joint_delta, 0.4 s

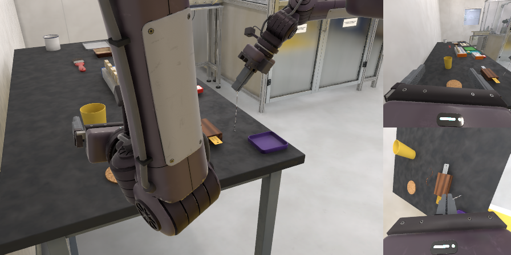R joints 30 37 -53 98 -49 -30 -71, 490 -36 989, 31 47 -82, 10 -88 -47, 2. L joints -51 85 -34 100 75 16 -113, 354 428 1076, 96 -26 -11, -27 -96 -12, 110. Torso joints 930. Camera -158 645 1344, 70 -54 -47, -62 -78 -2

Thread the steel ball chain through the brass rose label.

R500503500505501502496504
